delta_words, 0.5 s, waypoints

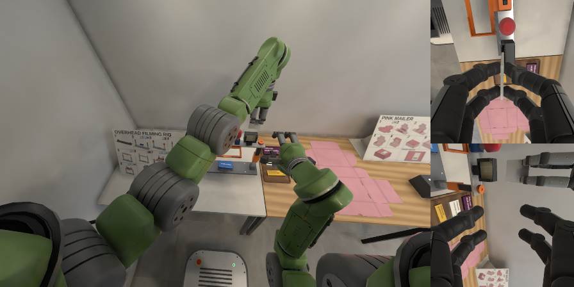R 221 416 337, 6 50 87, 1 -87 50, 45, tips 18 -31 147, 18 31 147, -18 31 147, -18 -30 147. L 173 435 493, 0 100 0, 17 0 99, 0, tips 18 6 145, 18 -7 145, -18 -7 146, -18 7 146. Base. Camera 1667, 0 77 64, 100 0 0

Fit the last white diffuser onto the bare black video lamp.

R left 1 down 1 away 3 tipaway 0 open 1t500501500i500500500m500500500r500500500 L down 2 away 4 tipaway 0t500478486i500533478m500536475r500464475 B501501500
